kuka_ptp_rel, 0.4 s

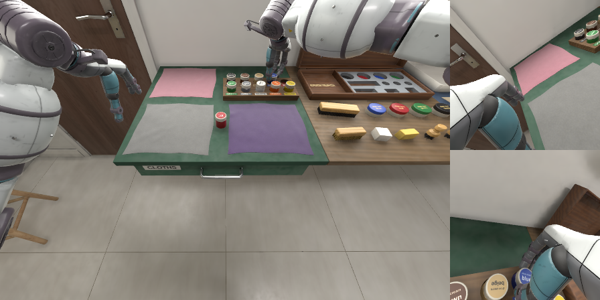R joints 132 32 -100 78 -121 82 -92, 959 -194 856, -1 0 -100, 80 -61 -1, 29, tips 21 27 153, 30 75 155, 6 77 154. L joints 71 47 -12 123 46 -102 32, 698 321 896, 0 0 -100, -100 0 0, 119, tips 21 13 152, 30 -130 154, 6 -130 154. Torso joints 278. Base. Camera 253 1 1220, 62 1 -79, 2 -100 0

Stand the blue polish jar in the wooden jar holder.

R: PTP_REL {A1 -0.02, A2 -0.02, A3 0.00, A4 -0.05, A5 0.00, A6 -0.02, A7 -0.02}
R: GRIP(37.5)
R: SET_thumb({thumb_x -1.2, thumb_y -12.7, thumb_z 1.2})
R: SET_index({index_x 0.2, index_y 9.7, index_z 1.2})
R: SET_middle({middle_x -0.1, middle_y 8.4, middle_z 0.8})
